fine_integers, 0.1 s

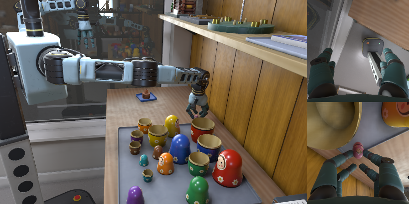R 654 -331 76, 22 13 -97, -52 86 0, 17, tips 19 -16 131, 19 17 131, -19 11 129, -19 -11 129. L 364 327 336, 0 0 -100, 0 -100 0, 112, tips 19 66 131, 19 -66 131, -19 -66 131, -19 66 131. Base. Camera -102 -1002 588, 53 74 -41, 82 -58 2
65351,-33085,7617,-7785,27881,944,1707,1853,-1607,13095,1857,1719,13096,-1857,1070,12914,-1857,-1070,12914,36368,32675,33626,31410,13,-41,11170,1857,6608,13105,1857,-6615,13101,-1857,-6615,13101,-1857,6609,13103,0,0,0

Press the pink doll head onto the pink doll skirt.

63351,-33429,12562,-7786,27887,971,224,1857,-1185,12976,1857,1090,12830,-1857,1089,12894,-1857,-1091,12894,36334,32696,33620,31414,13,-43,11170,1857,6608,13105,1857,-6615,13101,-1857,-6615,13101,-1857,6609,13103,-3,-8,-1
